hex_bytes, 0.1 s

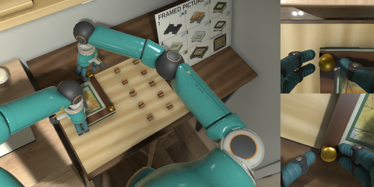R -123 852 557, -1 100 -1, -56 -1 -83, 35, tips 0 -27 146, 12 25 147, -12 25 147. L -143 856 335, -1 100 0, -51 -1 86, 35, tips 0 27 146, 12 -26 147, -12 -26 146. Base. Camera 1728, 9 87 48, 100 -10 0

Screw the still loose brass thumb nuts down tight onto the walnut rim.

7FE8048078027F8528B958008008008008008008008008008077FA7FA8197EF526B8B800800800800800800800800800800800800
